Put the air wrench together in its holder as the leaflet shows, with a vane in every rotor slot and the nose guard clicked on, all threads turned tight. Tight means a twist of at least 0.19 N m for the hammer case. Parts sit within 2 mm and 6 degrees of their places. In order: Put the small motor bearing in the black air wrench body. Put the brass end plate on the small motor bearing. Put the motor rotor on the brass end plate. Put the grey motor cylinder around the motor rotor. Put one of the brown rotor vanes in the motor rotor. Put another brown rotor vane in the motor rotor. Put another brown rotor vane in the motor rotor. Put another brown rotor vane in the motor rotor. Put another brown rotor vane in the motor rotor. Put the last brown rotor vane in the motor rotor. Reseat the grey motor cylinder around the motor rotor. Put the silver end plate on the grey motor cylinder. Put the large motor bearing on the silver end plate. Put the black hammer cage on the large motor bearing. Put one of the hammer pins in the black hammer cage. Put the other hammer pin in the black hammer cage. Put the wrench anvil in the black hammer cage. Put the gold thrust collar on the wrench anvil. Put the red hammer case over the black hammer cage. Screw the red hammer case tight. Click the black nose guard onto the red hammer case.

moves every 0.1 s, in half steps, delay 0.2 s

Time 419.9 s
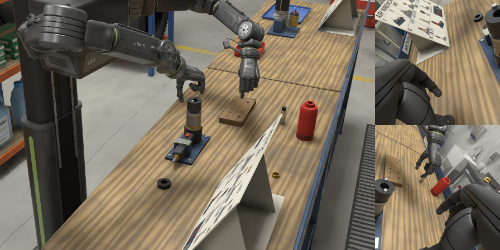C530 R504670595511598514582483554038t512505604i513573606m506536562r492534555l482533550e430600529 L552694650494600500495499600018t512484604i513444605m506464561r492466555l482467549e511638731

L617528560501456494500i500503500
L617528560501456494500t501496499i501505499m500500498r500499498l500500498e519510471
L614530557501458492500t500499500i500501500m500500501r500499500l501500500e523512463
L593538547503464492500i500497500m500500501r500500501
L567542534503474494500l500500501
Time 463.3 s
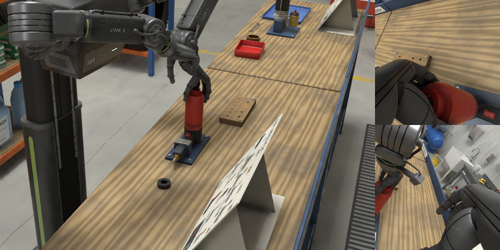C530 R498651586511599513582484554038t512505605i513573606m506536562r492534555l482533550e414597525 L509691631477596488415474455059t513497604i518426605m503426605r490426602l477431593e520597681

L494498497498630500500t500481499i500508500m500504499e513538577
L494498497498632500500t501470496i500514499m500507499e520570601
L494500497498634500500t501469495i499517499m501509499e519594611
L496500499498632500500t501470494i499520498m501512498r500502500l500501500e508582601
L496500499500632500500m501513498r500503500e500562581
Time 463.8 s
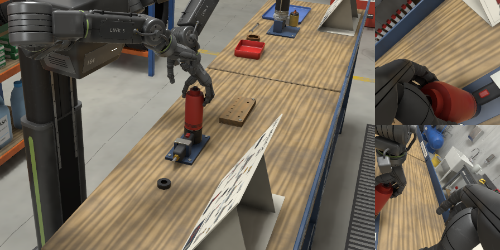C530 R498651586511599513582483554038t512505605i513573606m506536562r492534555l482533550e414597525 L508690630476596511412474538055t513493604i518426605m503425605r490430602l477430591e522605697

L496500499500632500500
L494500499500632502500i499521498r500504500
L494500501500634502500
L493500503500634502500
L495500503500632502500
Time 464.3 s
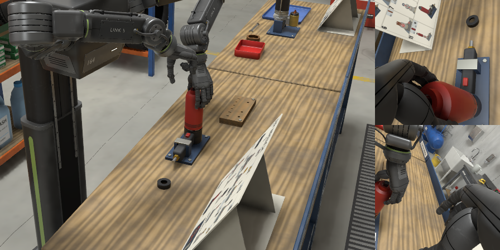C530 R498651586511599513582484554038t512505605i513573606m506536562r492534555l482533550e414597525 L507691631495596526481474595055t514493604i518426605m503426605r490432602l477431592e522613709

L495500503500632502500
L495500505502632500500
L495500505502634500500t499470494r500504499
L495500505502634500500e516518454
L497500506502634500500
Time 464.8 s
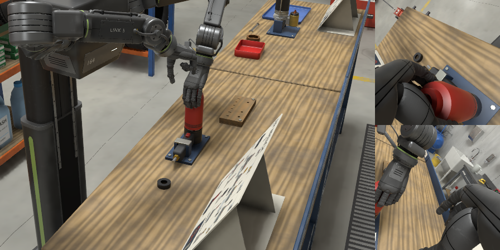C530 R498651586511599513582484554038t512505605i513573606m506536562r492534555l482533550e414597525 L508691631519596519566474570055t514493604i518426605m503426605r489432602l477431592e523616707

L497500506502634500500e513500437
L497500506502634498500
L499500506502634498500t498470494r501503500e506474432
L499498506500634498500e499454427
L501498506500634498500e490434419
